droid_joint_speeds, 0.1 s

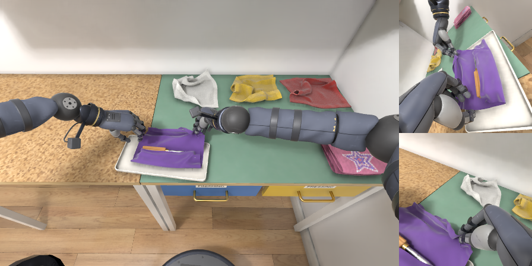R joints 75 24 -99 97 -144 45 -87, 555 53 864, -3 41 -91, 99 16 3, 0, tips 14 44 125, 22 54 127, 4 53 127, -13 47 122, -27 49 109. L joints 83 68 -108 99 124 -35 -72, 500 269 861, 15 -7 -99, -26 96 -10, 24, tips 15 -27 124, 21 -66 126, 4 -66 125, -12 -67 122, -28 -69 109. Torso joints 695. Base. Head 5 52. Camera 125 7 1399, 61 5 -79, 9 -100 0

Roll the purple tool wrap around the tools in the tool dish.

[0.04, 0.01, 0.01, 0.03, 0.05, 0.02, -0.01, 1.00, 0.000, 0.000, 0.000, 0.000, 0.000, 0.000, 0.000, 0.000, 0.000, 0.000, 0.000, 0.000, 0.000, 0.000, 0.000, -0.06, -0.01, -0.01, -0.25, 0.77, -0.51, -1.17, 0.75, 0.000, 0.000, 0.000, 0.000, 0.000, 0.000, 0.000, 0.000, 0.000, 0.000, 0.000, 0.000, 0.000, 0.000, 0.000, -0.020, 0.000, 0.000, 0.00, 0.00, 0.00]
